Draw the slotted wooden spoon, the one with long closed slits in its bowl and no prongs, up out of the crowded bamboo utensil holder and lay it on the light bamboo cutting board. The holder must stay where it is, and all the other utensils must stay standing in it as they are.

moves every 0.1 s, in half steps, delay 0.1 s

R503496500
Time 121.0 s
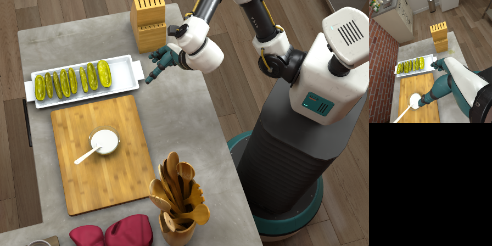C563 R497779440428566480508537593096t515488623i521606624m504606625r487607622l472604602e555737497

hold
Ri501500500r500489501l500498501
Ri502500500m501500500r500458494l502476507
Rm502500500r502437467l506446496
Rm502500500r503449447l507439468
Ri501500500r502476456l504462454
Rr501496479l502488463
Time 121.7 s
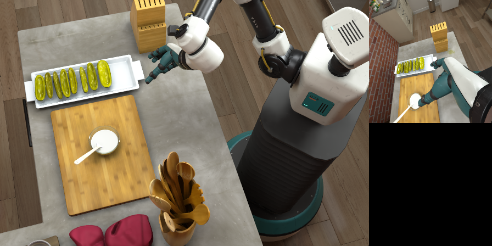C563 R497779440428566480508537593096t515488623i523606624m506606625r489543591l477550598e555737497

Rl500500483
Rr500501495l501500494
R504490501
R504476501r500500498e497484506
R506458503499500501500r500500499e500464506
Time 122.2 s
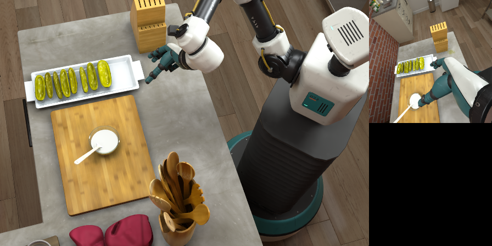C563 R497779440428566480508537593096t515488623i524605624m506606625r490540567l479539560e556736497

R506442503e503448506
R504444501e503448500
R501450499e500452500
R500456497e499454499
R501462496e496456499
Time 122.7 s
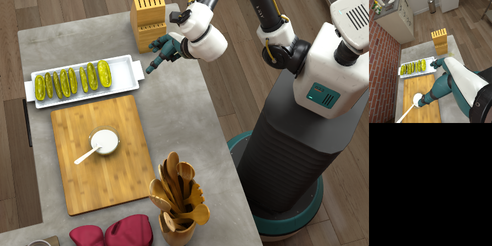C563 R498765440428566479508538592096t515488623i524605624m506606625r490540566l479539559e558722497

R501476496e491466498
R501490496501500499500
hold
hold
hold
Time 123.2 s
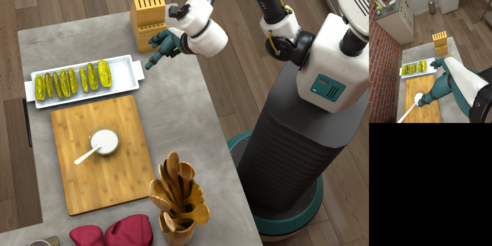C563 R497762440428567480508537593096t515488623i524605624m506606625r490540566l479539559e557717496

hold
R504496493500494503500t500504501i500494501m500495500
R505496486500486503500t500512501i500485501m500488500
R503498476499478501500t500511501i500486501m500488500
R503496470500474500500t500513500i500489500m500488500
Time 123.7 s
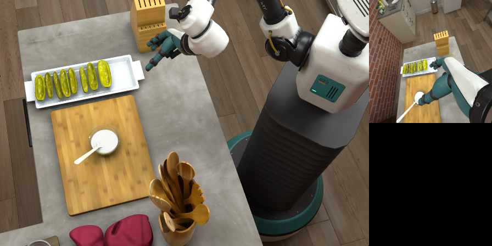C563 R497762438429566475502537593086t515496624i524594626m506598625r490540566l479539559e558716496

R503498464501468501500t500512500i500489500m500488500
R502498459500464503500t500513500i500489500m500488500
R502498456499462501500t500513500i500489500m500488500
R502496456499462501500t500511500i500488500m500488500
R502498459500462503500t500510500i500493500m500488500
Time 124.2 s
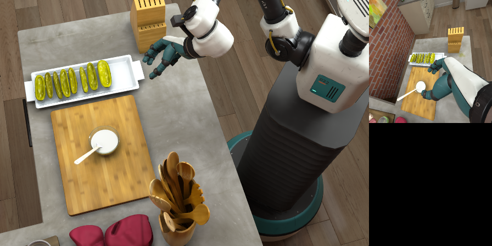C563 R497762428437565457477537590053t515512624i524579626m506582625r490540566l479539559e559716497

R501498457500460503500t500508500i500494500m500495500
R501496457500460503500t500502500i500497500m500495500
R499496456500462503500t500503500
R501498455499462501500t500503499i500497499m500497499
R501498455499462501500t501511497i499494498m500494498r500500497l500501498
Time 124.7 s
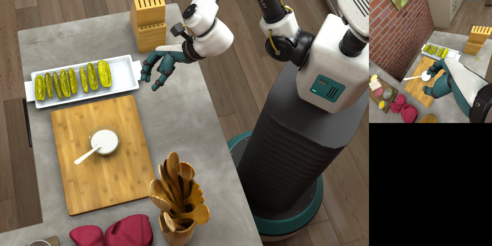C563 R498762417454564439447536577033t515522624i524570626m506570625r490540566l479539559e558718500

R501498455500462503500t500501500i500500499m501500500r500500499l500501500
R501498455500462503500i500502501m500502501r500500501l500500501
R501498455500462503500m500503501
R499496456499462501500r500500501
R499498453499460501500
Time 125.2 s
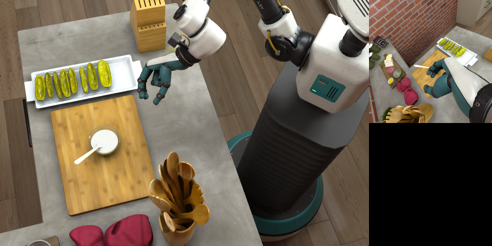C563 R498763403478564426422535553029t515525624i523569626m506569625r490540566l479539560e552722500

R499498453499460501500
R499498453500462503500
R499498453500462503500
R500498452500460503500
R500498452499460501500
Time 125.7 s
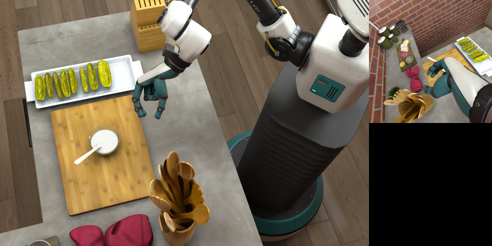C563 R498763391504564423409534523030t515525624i523569626m506569625r490540566l479539560e546726496

R501496455499462501500
R500500452500464503500
R504520447500468503500
R511544443499472501500
R516558450499482501500
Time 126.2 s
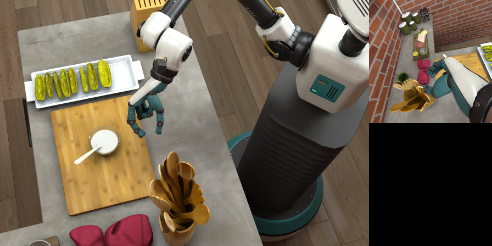C563 R499766379527564428406532493030t515525624i523569626m506569625r490540566l479539560e541727487

R516558461
R514544475
R512530487
R508514494
hold
